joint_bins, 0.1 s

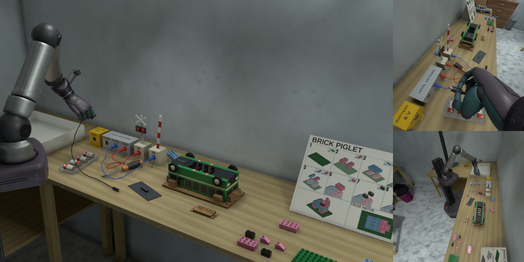R joints -41 37 31 99 -62 65 173, 389 393 214, 29 36 -88, 52 -84 -18, 2, tips 19 34 106, 19 57 108, 7 45 62, -10 43 56, -22 42 51. Torso joints 761. Base. Camera 28 -1599 943, 38 85 -37, 91 -41 0

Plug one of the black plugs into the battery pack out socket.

117 138 118 118 133 125 127 0 128 130 127 128 126 127 128 128 128 128 128 128 128 128 128 128 128 128 128
